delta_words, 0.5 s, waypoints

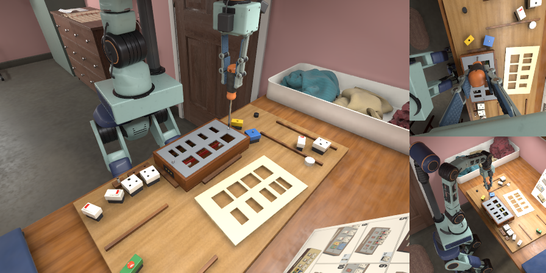R 72 257 598, 0 100 0, 76 0 -65, 30. Base. Camera 1278, -1 61 79, 100 1 0

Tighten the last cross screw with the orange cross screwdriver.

R right 1 down 2 away 1 ccw 58 close 9 B500500500
